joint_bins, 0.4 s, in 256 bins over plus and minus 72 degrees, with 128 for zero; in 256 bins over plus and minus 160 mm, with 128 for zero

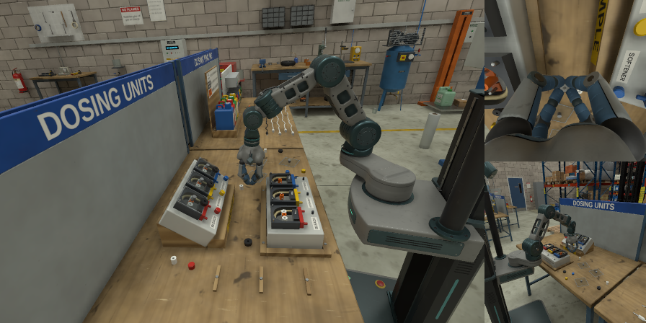R joints 54 -71 26 102 0 49 51, 553 -7 86, 6 2 -100, 84 -54 4, 11, tips 0 -14 157, 14 0 157, 0 16 158, -17 0 157. Torso joints 580. Base. Camera 318 803 612, 27 -84 -46, -96 -28 -5

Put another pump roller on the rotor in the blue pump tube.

137 114 98 149 129 137 132 0 128 128 128 128 128 128 128 128 128 128 128 128 128 128 128 128
